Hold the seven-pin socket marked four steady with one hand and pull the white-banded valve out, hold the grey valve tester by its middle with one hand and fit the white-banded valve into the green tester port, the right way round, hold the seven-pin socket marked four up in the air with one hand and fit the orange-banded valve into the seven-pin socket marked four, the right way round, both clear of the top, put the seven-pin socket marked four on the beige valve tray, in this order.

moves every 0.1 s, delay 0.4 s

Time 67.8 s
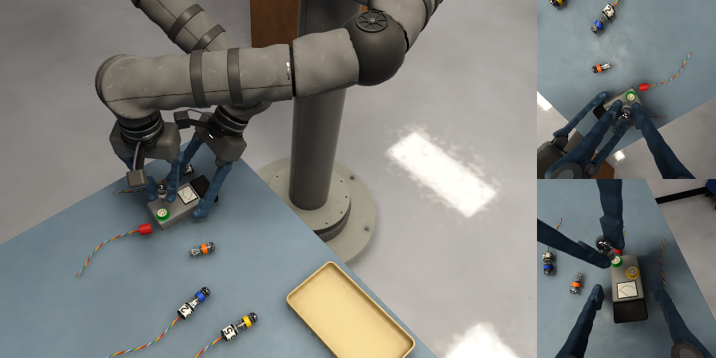C553 R460688380450579465442500582090e438594450 L453672371500600500401500511017e536599381

R501500500500500500460
R500500500500500500460
hold
R500500500500500500460
R500500500500500500460
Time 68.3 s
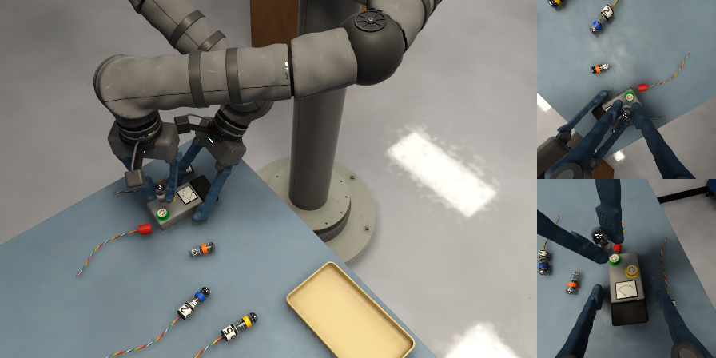C553 R460690380450579464442500582090e438596450 L452672371499600499401499511017e535599381

R500500500500500500490
R500500500500500500490
R500500500500500500490
hold
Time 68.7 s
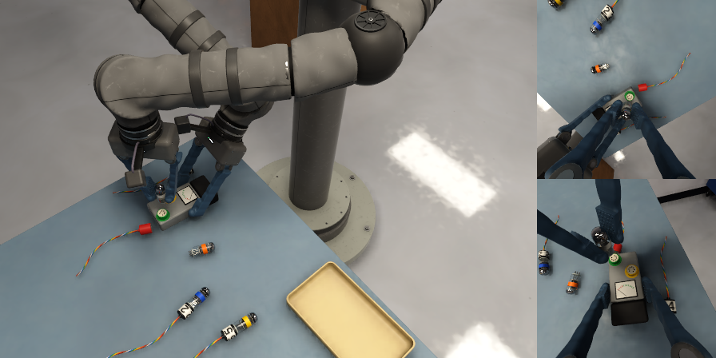C553 R460690380450579464442500582059e438596450 L452672371499600499401499511017e535599381

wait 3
L499502500
R500501500 L498505499500501500500
L497511498
R500502501 L495514497501501500500
L495515497e492512507
L496514498
L498512499
L499510500
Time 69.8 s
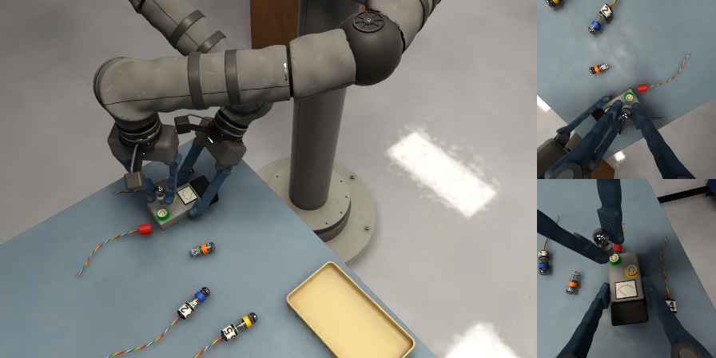C553 R460690380450579464442500582059e438596450 L452674370500600500401500511017e534600382

R500502500 L499509500
L500510500
L500510500
L500510500
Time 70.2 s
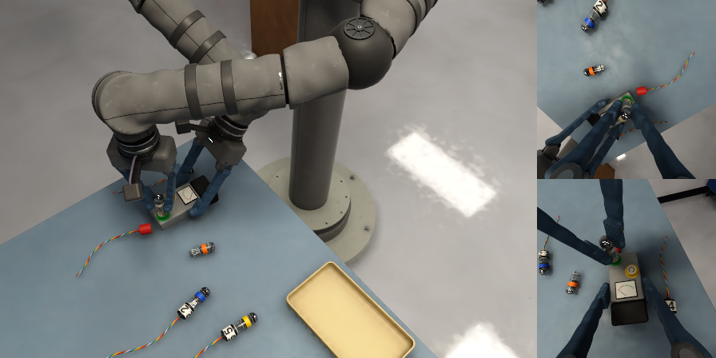C553 R460690380450579464442500582059e438596450 L451678370500600500401500512017e533603383

L500510500
hold
hold
hold
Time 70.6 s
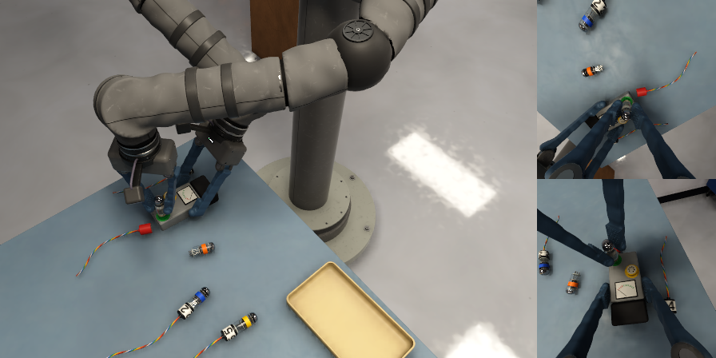C553 R460690380450579464442500582059e438596450 L451680370499600500401499512017e532604384

L500509500
L500510500
L500512500
L500514500
L500514500
hold
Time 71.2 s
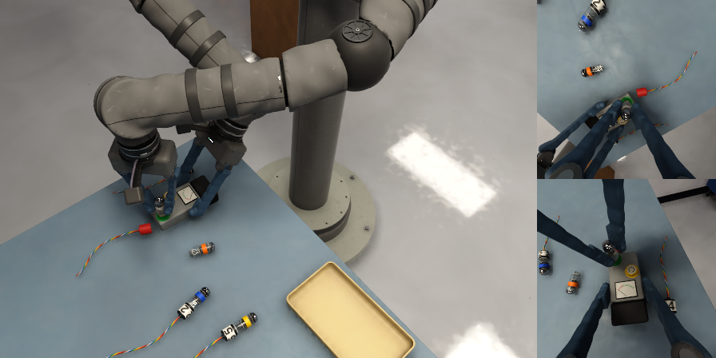C553 R460690380450579464442500582059e438596450 L451680370499600500401499512017e532604384

hold
L500510500
L500508500
L500505500
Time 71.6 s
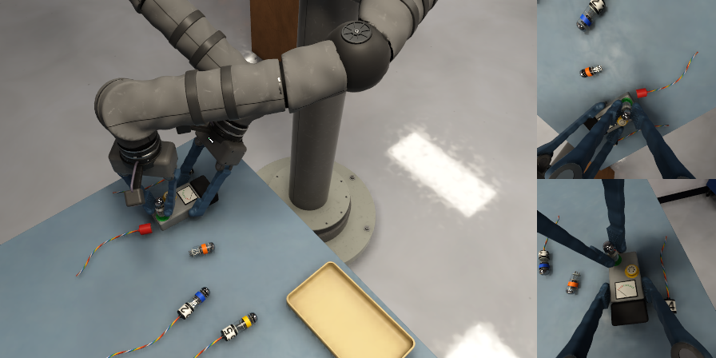C553 R460690380450579464442500582059e438596450 L450681369499600500401499512017e532605384

L500501500
L500499500
L500498500
L500497500
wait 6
R500502501501500499519 L500498501500500499523
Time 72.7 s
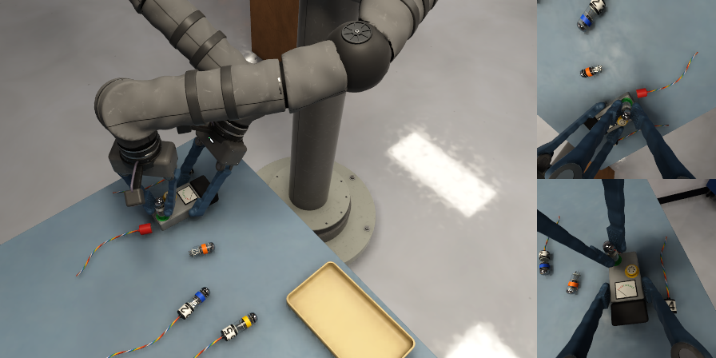C553 R460690380450578464442501582059e438596450 L450681369499600500401499512017e532605384

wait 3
R500501499500500500500
hold
R500500500
hold
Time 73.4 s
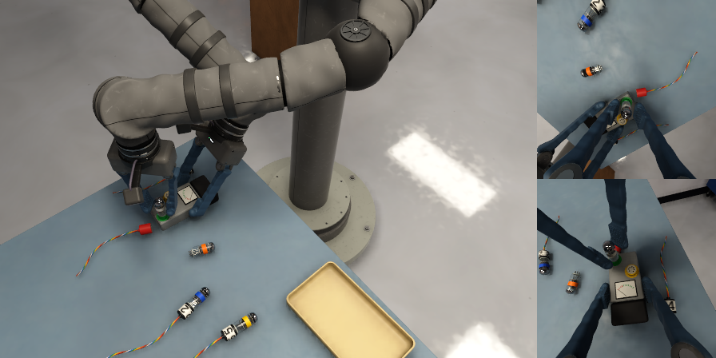C553 R460691381450579464442500582068e438596450 L450680370500600500401500512039e532604384

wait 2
R500496500 L500496500
R500490500 L500491500
R499481503499502498500e496482501 L500482499
R498475507497506496460e493474503 L501474499500499501496
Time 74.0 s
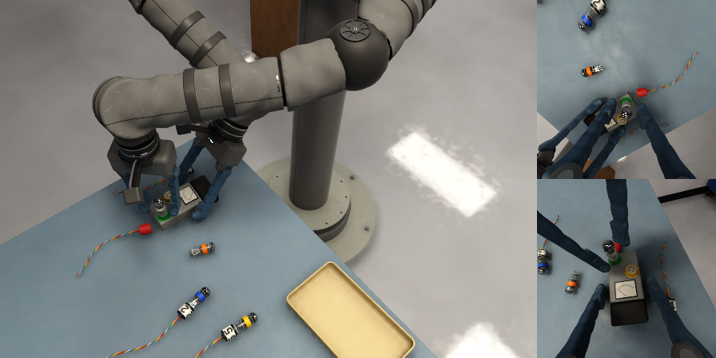C553 R460691380450579464442500582078e438596450 L450680370500600500401500512040e532604384

R496474516494514491460e484476509 L501470496500495502500
R494477525490523486460 L503471492499490503500
R492484533487533481465e468490522 L505479484499481506500
R491490538484540477500e464497526 L508487478499474509500
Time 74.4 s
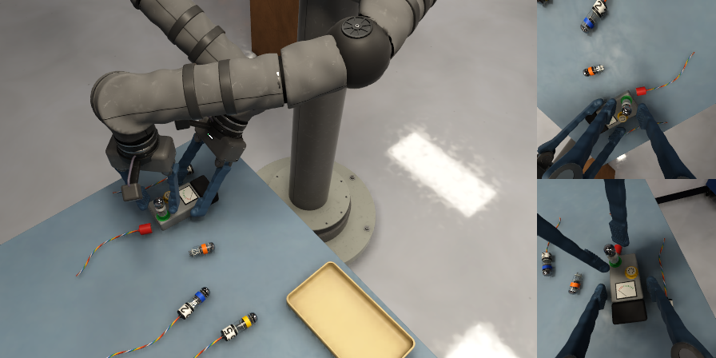C553 R460687381450579464443502582078e437594450 L450677370500600500401500512040e532603384

R491494539484544476500 L511496473499467512500
R491496537484546476500e466505529 L512501472500463514500
R492497533486547477500e469509528 L512503474501461516500e543527486
R494497529487548477500 L513505476503460516500
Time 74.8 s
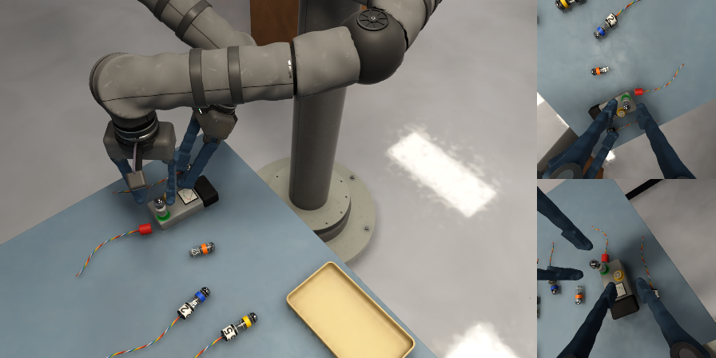C553 R458680389454583467469519593038e430587455 L451668366495600499400495498036e536598381

R495498526488549478500 L513506480504460517500
R496499522489550479500 L513507482506461517500
R497499517490551480500 L514508486507461518500
R498500514492551481500 L514508488509462519500
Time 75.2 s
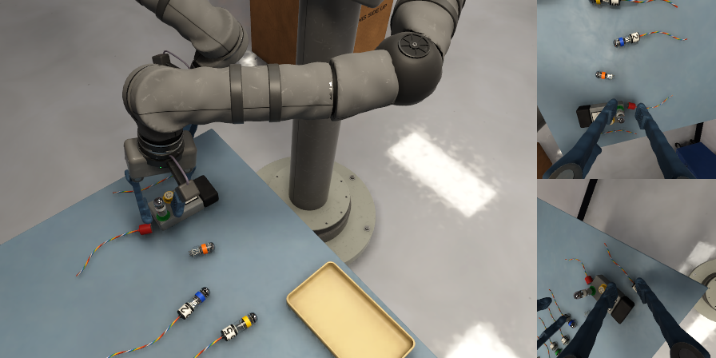C553 R455679401463589473526538589036e419589464 L455668358481598494411480458036e548603376

R499500510493551482500 L514509492510462519500
R500501506494552483500 L515510495512463520500e542540510
R501501502495552484500 L515511499513464520500e541542514
R502502498496553485500e500518505 L516511502514465521500
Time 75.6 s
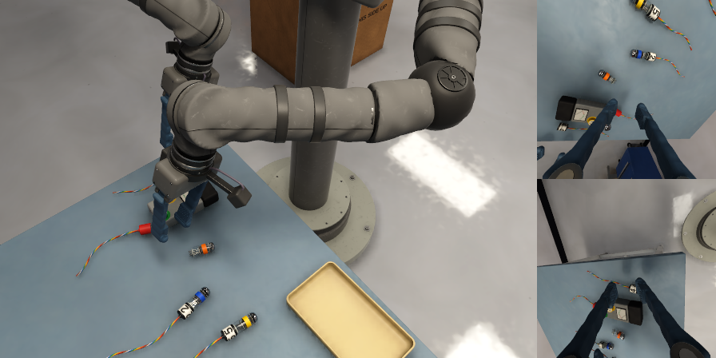C553 R454678408472594480577534553036e411596473 L460670352466593488444470423036e562613374

R503502494498553486500 L515512505515466521500
R504502490499553487500 L515513507516468521500
R506502486501553488500 L514515508515473518500
R506504483502553489500 L511515507512479515500
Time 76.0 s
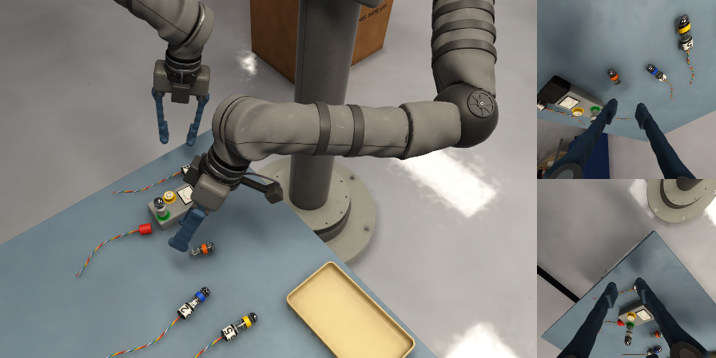C553 R454678410482598487598518497036e408605478 L465674350452586483487474404036e576626376

R507506481502548490500 L507513505508486510500
R506509483502541492500e513513489 L504511503
R505510487502530495500e510508491
R503510491501519497500e507505494
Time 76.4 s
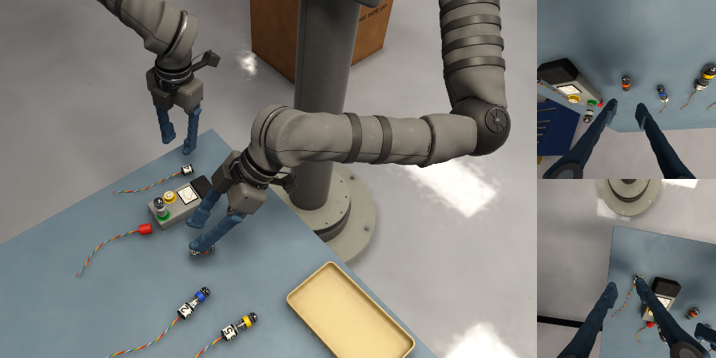C553 R455679407492600495580504441036e410611478 L469678353440577479525493404036e588639383

R502507495
R500504498500504499500
hold
hold
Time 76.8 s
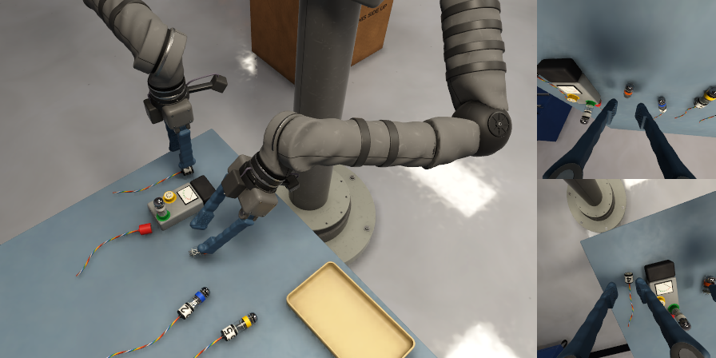C553 R457681401499600500547500412036e415616474 L471681354437575477534500406036e592645387

hold
R500500500
hold
hold
R500505500500499501500 L500505500
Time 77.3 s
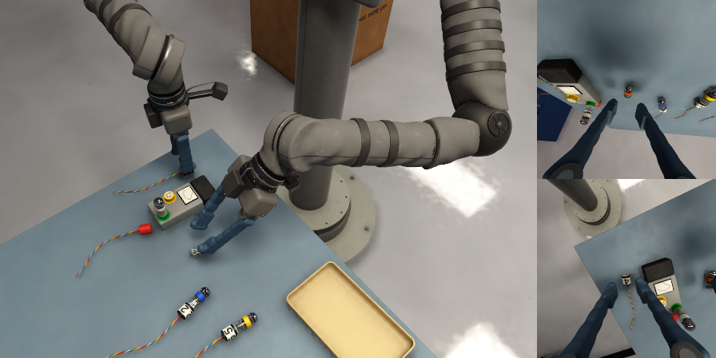C553 R457683401500600500542500409036e416617473 L471681354437575477534500406036e592645387

R500510500 L500510499500500501500
R500517500500498501500 L500518499
R500521499500498500500 L499522499
R500522499 L499522500
R500519500500499500500 L500520500
R501513500 L500514500500501500500
R500508500 L500509500
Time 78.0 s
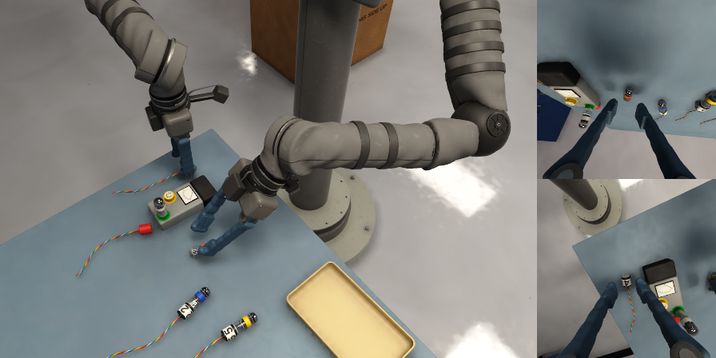C553 R457686401500600500543500409036e416618473 L471684354437574477534500406036e592646388

hold
hold
hold
R500500500500500500464 L500503500500500500490
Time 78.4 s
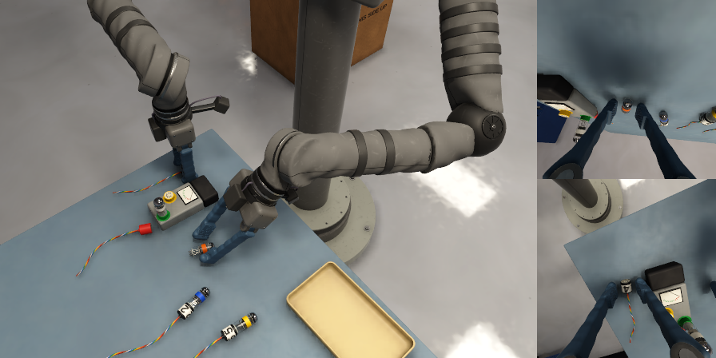C553 R457692400500600500544500410036e418621473 L471691353437574477534500406036e592649391

L500503500501500500490
L500503500501500500490
hold
L499503502500500500468
hold
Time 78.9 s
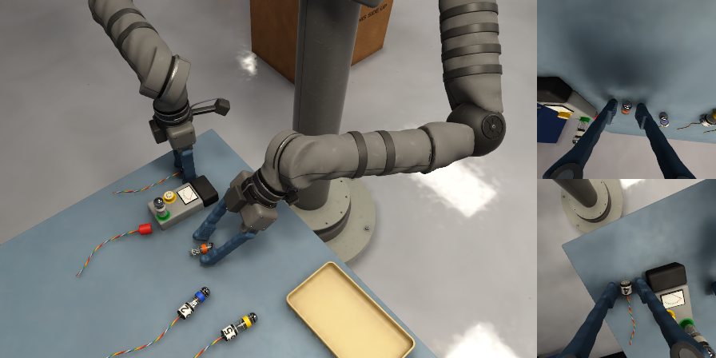C553 R457693400500600500544500410036e418622474 L471691353436574477534500406036e592649391

hold
L500502501
hold
hold
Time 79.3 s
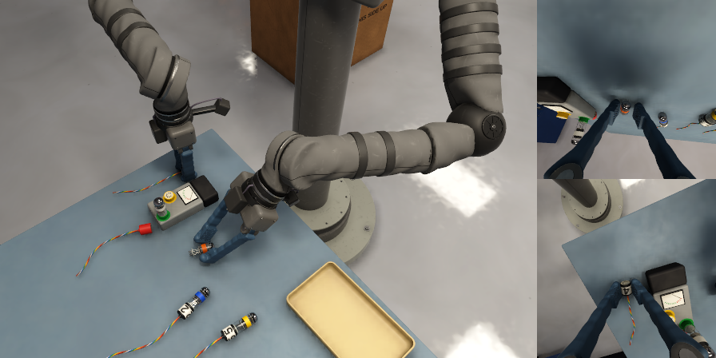C553 R457693400499600500544500410018e418622473 L471691353437574477534500406024e592649391

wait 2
R500496500 L501498500
R500492500 L501493500501500499500
R500482500 L502482504503500498500
R499473500499501498500 L502471509506500497500
R496462500498504494500 L505460519511500493500
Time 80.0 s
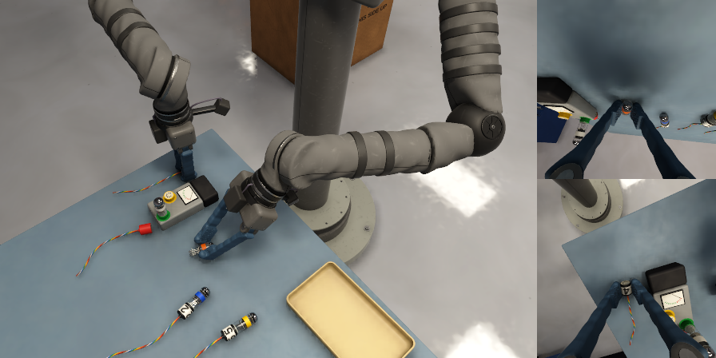C553 R457693400500600500544500410018e418622473 L470691354436574477534500406017e592649391

R494456498497507489500 L508454528516500490500
R494453495497510483500 L510449537522500486500
R497452490496513478500 L512447544525500483500
R505455483496515475500 L514445548527500481500
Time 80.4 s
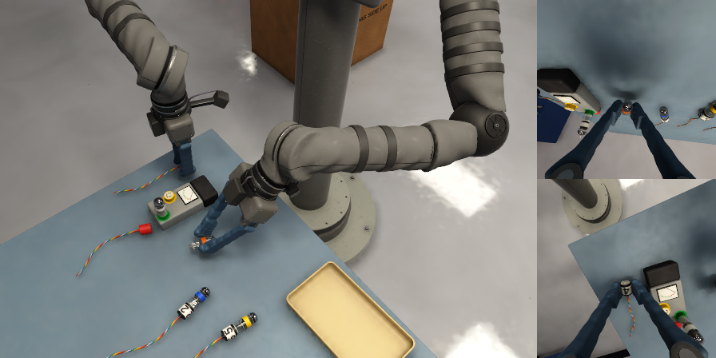C553 R457687400500600499543499410018e417619473 L471685355438576480534503406017e592647389

R513458476496516473500 L515445550527500479500
R523464470497515474500 L514447547526500479500e465459482
R528470468497513476500 L513451543523500480500
R526478472498510481500 L510460535519500484500
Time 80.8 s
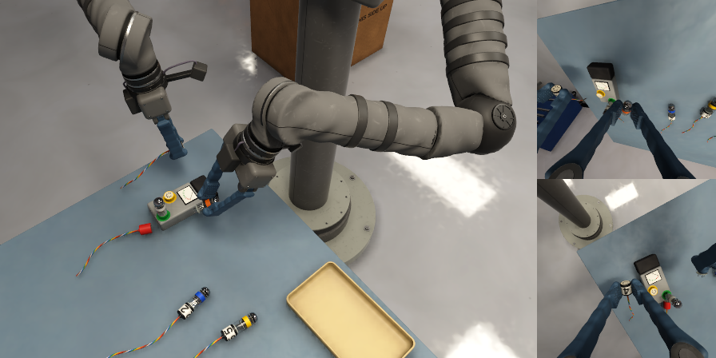C553 R456671398519598494531488406018e412616478 L474669367450587498536519409017e588636381

R521485478498507486500 L508470526513500488500
R513491486499504492500 L505482516508500492500
hold
hold
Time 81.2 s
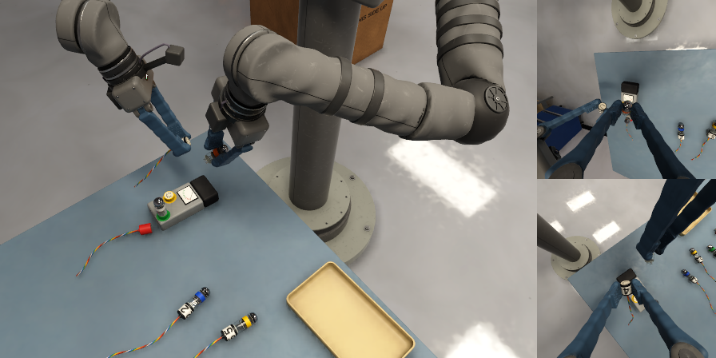C553 R463660389544589486511480403018e414620478 L479652382470593523543535417017e578622374

hold
hold
hold
hold
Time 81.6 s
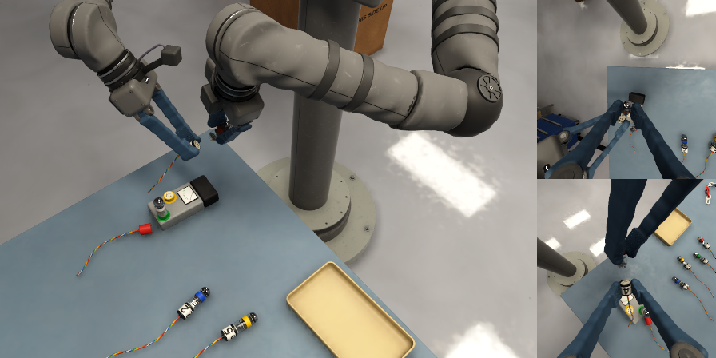C553 R467657384552584483504478403018e417622475 L481646387478592532546538420017e572616373

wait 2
L500500500504497501500
L500500500508494502500
L500500500515488503500
L500501500521484504500
L500501500526480505500
L501500500527479506500
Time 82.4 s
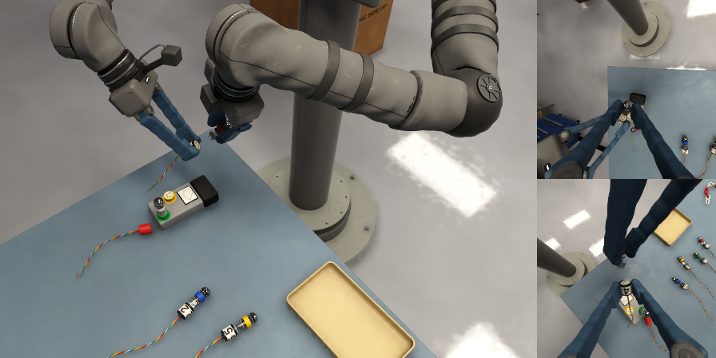C553 R467657384552584483504478403018e417622475 L480646387477591534548541423017e573617373

L501500499524482506500
L501500499518486504500
L500500499511491502500
hold
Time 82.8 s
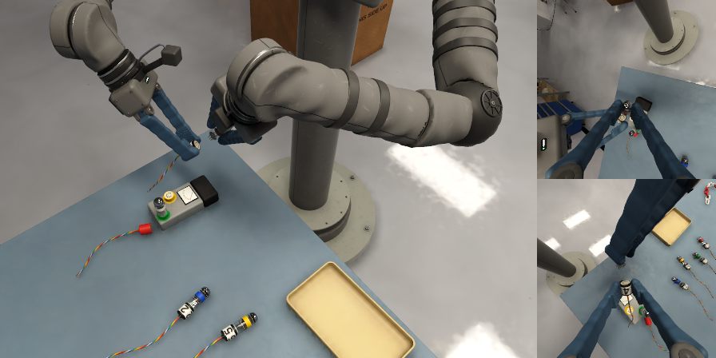C553 R467657384552584483504478403018e417622475 L480646388464578551559561447017e578628377

hold
hold
hold
hold
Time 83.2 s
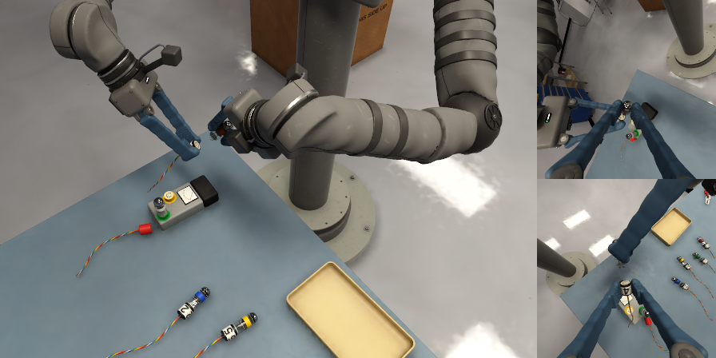C553 R467657384552584483504478403018e417622475 L481646387454568557562571466017e581635380

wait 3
R497499498499502499500e501506503 L502498498503498501500
R494496496497505498500 L505496496506495501500e505508505
R488493493494509497500 L510492491512489500500e511514508
R484489490491513496500 L514488487517484500500
R482486489488517494500 L515484485524480500500
R484485489486520492500 L514483485529477500500
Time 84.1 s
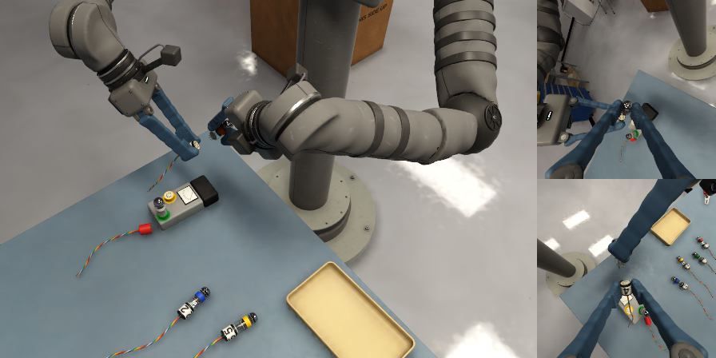C553 R467656384552583481502477403018e417624475 L481646387452566558562572469017e582636381

R491486492484521490500 L509483488533477500500
R499488496484521490500 L504485491535478500500
R510490501484521489500 L497487496536480500500e495537532
R517492505484520489500 L491490500537482500500e487539536
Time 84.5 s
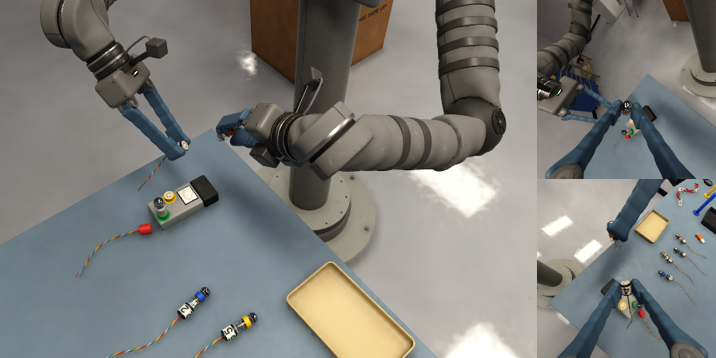C553 R462653381552578466487468406018e416628480 L485642383442555561566575495017e586640383

R521494507486517489500 L485493504535485500500
R521496508488514491500 L482497506531488500500
R516497506492509493500 L483500506523492500500
R511499504495505496500 L486502505515495500500
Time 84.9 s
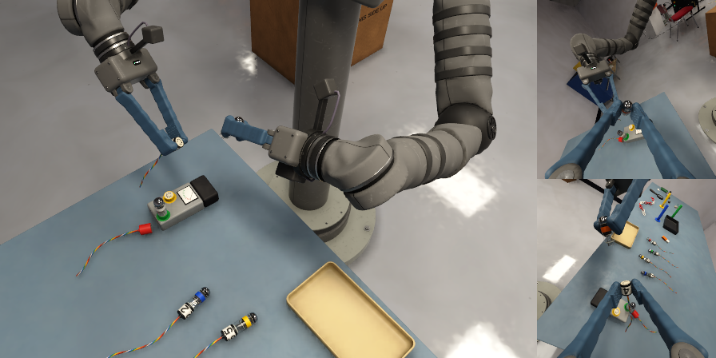C553 R463649380548562438458454422018e419645494 L486636380425527561561566545017e587654395

L492502503508497500500
hold
hold
R500500500
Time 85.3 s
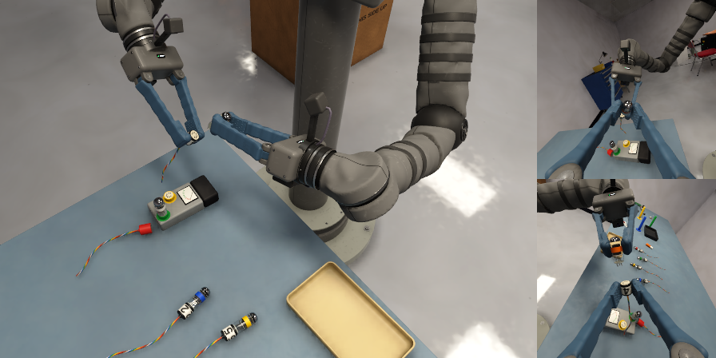C553 R469648382544551426445450433018e424655501 L481636382419510558555550568017e583662403

hold
hold
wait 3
L498502500499501500500
L496504500498501500500
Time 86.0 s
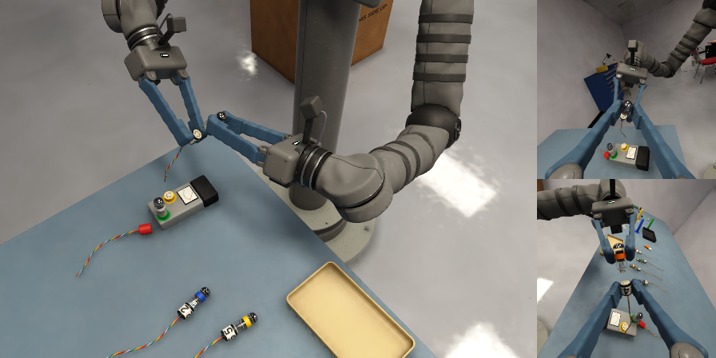C553 R469648382544550425444450434018e426656502 L479636383418508557553546571017e581664406

L493506500497502500500
L492508500496503500500
L491508501
L492508501
L493507501
L493506501
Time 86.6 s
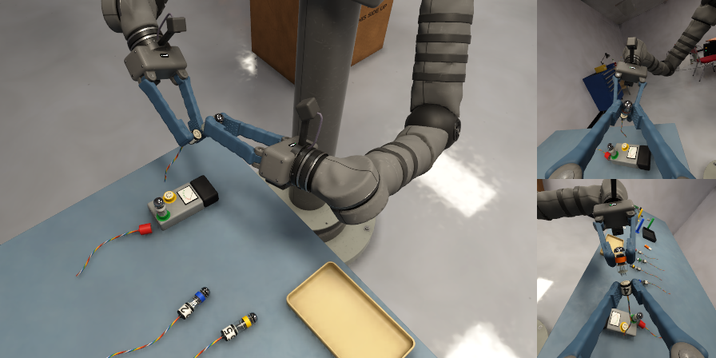C553 R469648382544550425444450434018e426656502 L478638383419509558555548568017e580663404

L493507501
L492508501
L492508501
L493507501
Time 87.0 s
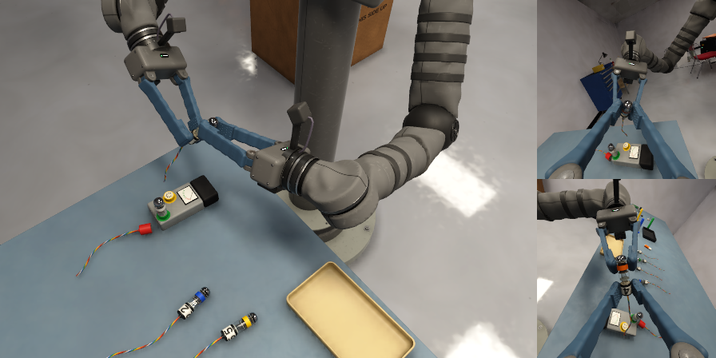C553 R469648382544550425444450434018e426656502 L476640383420510559556549567017e579662404

L494506501
hold
hold
hold
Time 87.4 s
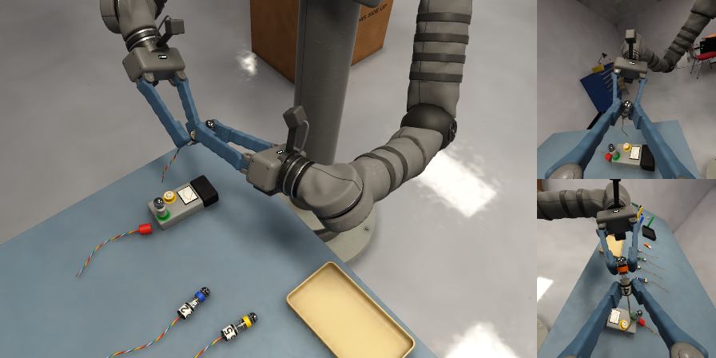C553 R468649382543551425444450434018e426656503 L474641383420509560556549567017e578662404

L495505501
L494506501
L493507502
L493508502
L493508502
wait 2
